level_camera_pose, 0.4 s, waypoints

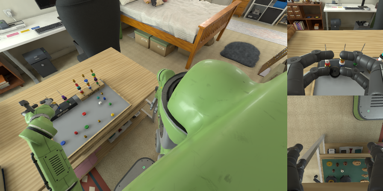R 115 673 429, 0 100 0, -68 0 -73, 126, tips 18 -74 147, 18 74 147, -18 74 147, -18 -74 147. L -501 488 293, -62 41 67, 73 0 68, 9, tips 18 15 129, 18 -10 129, -18 -17 131, -18 17 130. Base. Camera 668, 0 81 59, 100 0 0
R529668357500600500432500427126t500500500i500500500m500500500r500500500 L375622323438541567573500568009t500500500i500500500m500500500r500500500 B500500500

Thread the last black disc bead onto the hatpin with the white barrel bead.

L361618327434541562568500573009t500501500i500499500m500506498r500495498
